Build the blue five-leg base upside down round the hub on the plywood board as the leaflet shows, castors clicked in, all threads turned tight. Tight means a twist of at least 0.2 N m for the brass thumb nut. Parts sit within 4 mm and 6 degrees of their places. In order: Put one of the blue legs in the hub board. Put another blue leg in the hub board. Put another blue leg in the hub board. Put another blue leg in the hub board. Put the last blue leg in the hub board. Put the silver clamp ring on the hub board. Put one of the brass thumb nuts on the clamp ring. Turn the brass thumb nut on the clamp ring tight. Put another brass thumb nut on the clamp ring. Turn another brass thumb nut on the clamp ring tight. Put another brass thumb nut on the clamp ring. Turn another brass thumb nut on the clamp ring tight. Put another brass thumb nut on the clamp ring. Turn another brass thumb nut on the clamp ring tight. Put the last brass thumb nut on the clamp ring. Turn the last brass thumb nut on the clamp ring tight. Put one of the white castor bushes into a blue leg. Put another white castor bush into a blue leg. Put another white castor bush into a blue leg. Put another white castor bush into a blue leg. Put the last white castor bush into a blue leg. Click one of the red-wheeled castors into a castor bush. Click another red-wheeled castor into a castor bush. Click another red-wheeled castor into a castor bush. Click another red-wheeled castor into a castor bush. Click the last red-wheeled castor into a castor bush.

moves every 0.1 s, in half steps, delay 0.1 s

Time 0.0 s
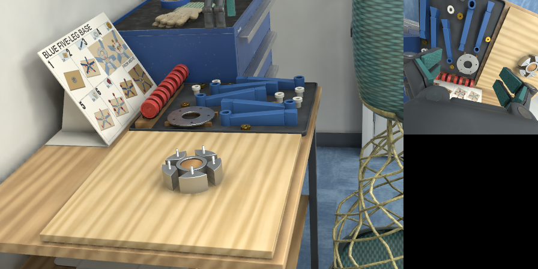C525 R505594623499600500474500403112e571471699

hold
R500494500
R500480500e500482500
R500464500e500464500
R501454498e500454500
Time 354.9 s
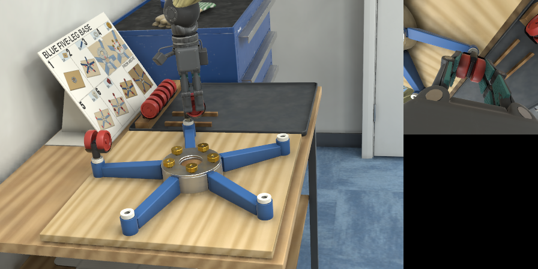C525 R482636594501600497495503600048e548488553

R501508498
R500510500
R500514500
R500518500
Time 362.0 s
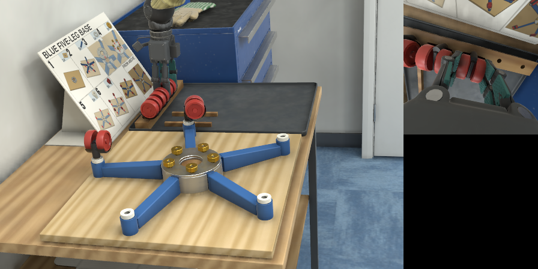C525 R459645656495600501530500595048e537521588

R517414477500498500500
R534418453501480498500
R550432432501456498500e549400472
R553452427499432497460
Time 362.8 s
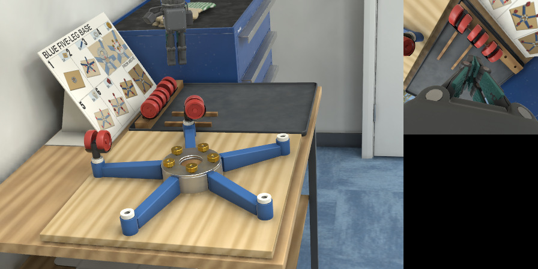C525 R471621640494600500484499599000e551492581

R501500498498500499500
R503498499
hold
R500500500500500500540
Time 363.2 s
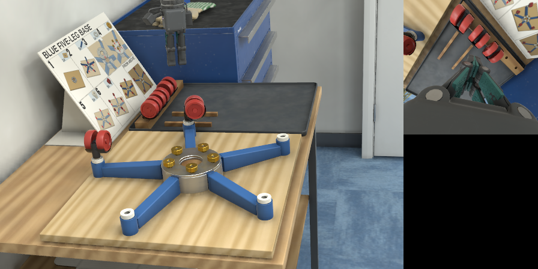C525 R471621640495600499483500599000e551493581

R494498506500504500540
R485496516502510501540
R474510531504526500540
R466528542504546500516
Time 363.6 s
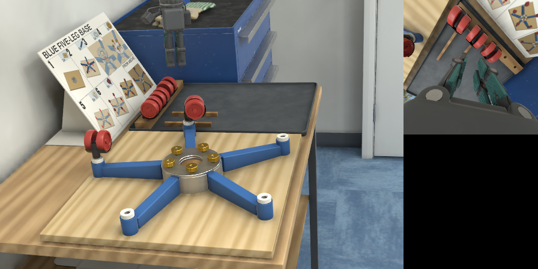C525 R470621642495600500487500599038e550494582

R465540544506556502500
R467542541509556501500
R477538528507540500500
R485530516504518500500
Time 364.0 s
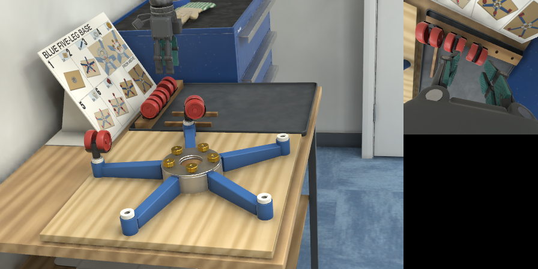C525 R463629651496600506525496597053e540508579

R492518509502506501500
hold
R501500498
hold
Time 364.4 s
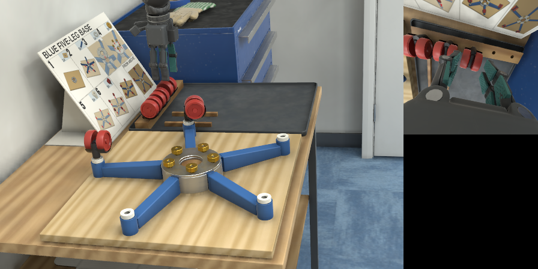C525 R461633654497600507533494594053e537514579

hold
hold
hold
hold
R503500499501500503500
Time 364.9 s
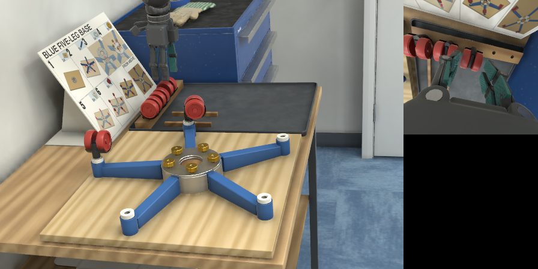C525 R461633654497600507533494594053e537514579

R504502500505500508500
R505506503507500511500
R503508502505500510500
R502510501
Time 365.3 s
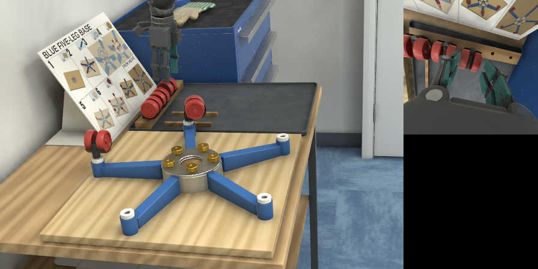C525 R461634654491599511533493594053e538511579

R500510500
R497510501
R499508502
R500510500
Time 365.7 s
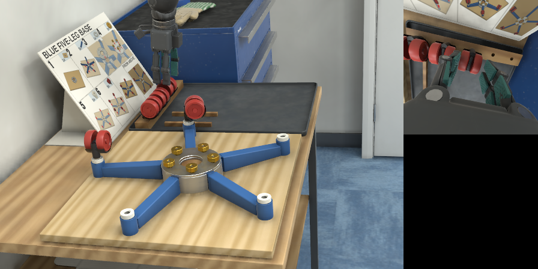C525 R461637654490599511533493594053e538512579

R500510500
R500510500
R500508500
R500508500
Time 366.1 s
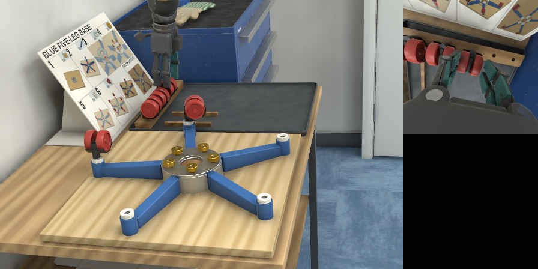C525 R461639655490599511533493594053e538513580

R500510500
R499510502
R499510502
R500510500
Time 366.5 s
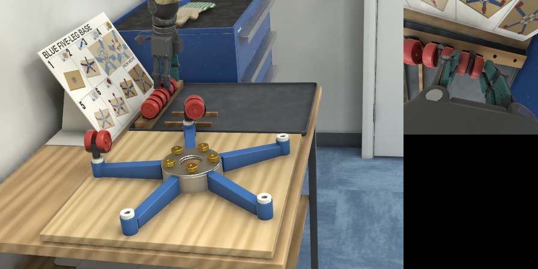C525 R461641655490599511533493594053e537515580

R498510499
R498508499
R500506500
R500498500
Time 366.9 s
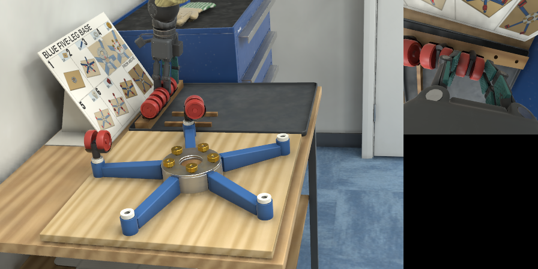C525 R461643655490599511533493594053e537516581

hold
hold
hold
hold
hold
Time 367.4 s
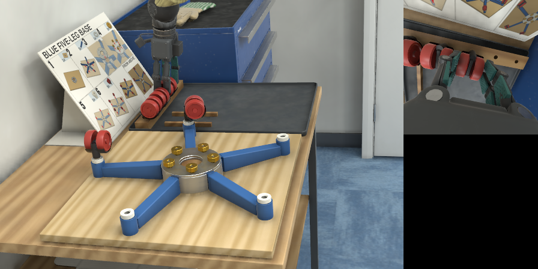C525 R460643655490599511533493594053e537516581

R501500498
R500500496
R499500494
R498504496
R498508499
hold
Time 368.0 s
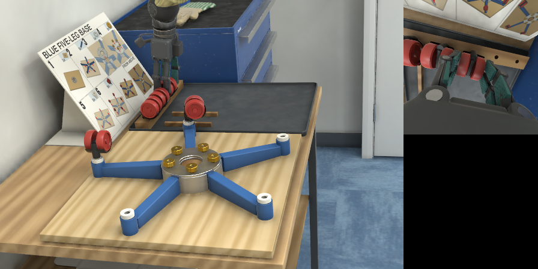C525 R461643655490599511533493594053e537516581

R498500499
hold
hold
hold
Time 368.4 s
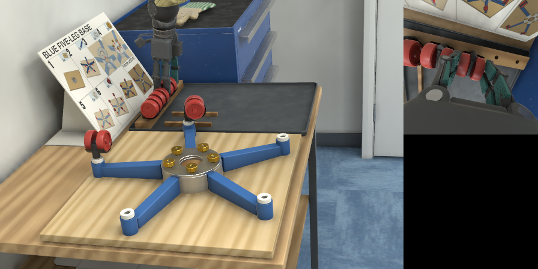C525 R460643655490599510533493594053e537516581

hold
hold
R498500499500500500460
R499500497500500500460
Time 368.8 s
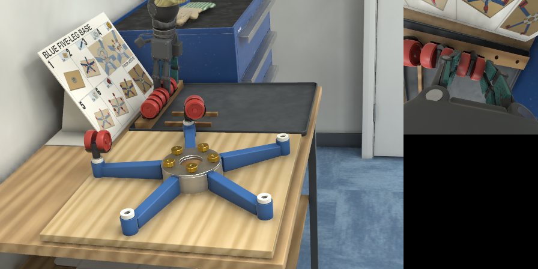C525 R460643655490599511533493594053e537516581

R501500498502500501460
R501500498502500501490
R500494500500500500490
R501488498498500499490
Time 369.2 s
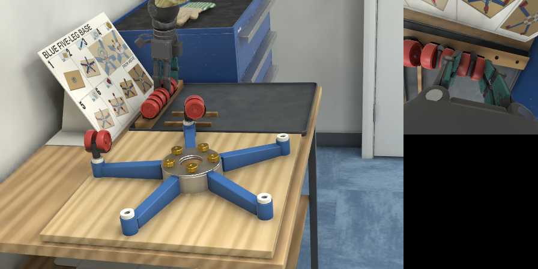C525 R460643654489599511533493594048e536516580

R501476498
R504468498
R502458497
R502446497
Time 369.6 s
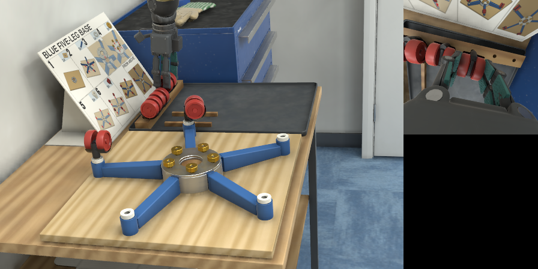C525 R461638654490599511533493594048e537514580

R509440489
R520442472500496500500
R534448453501478498500
R549460434499450497500
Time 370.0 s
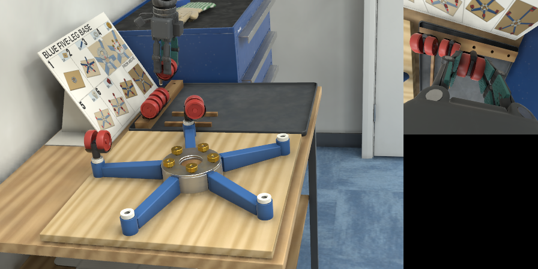C525 R463626650489599510530493595048e541505576

R553472427498428496500
R548482436498414496500
R540488445498406496500e565444565
R538492448498404496500e563456573
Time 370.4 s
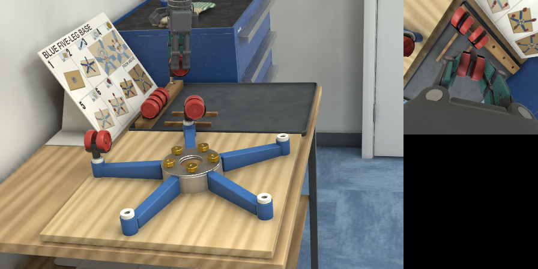C525 R474621636487599504475493597048e553488577

R538492448498404496500e557466567
R539492446499404494500e551474561
R539492446500404496500
R538494448499406497500
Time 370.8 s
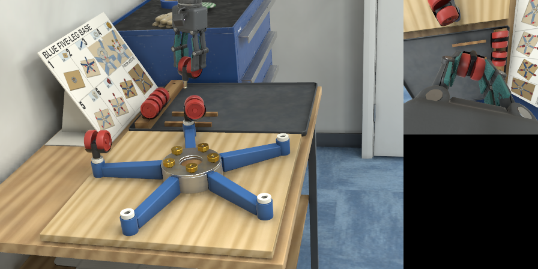C525 R482619625490599496417494556048e566480590

R538494448499406497500
R538494448500404496500
R538496448502404497500
R538496448501406498500e533496542
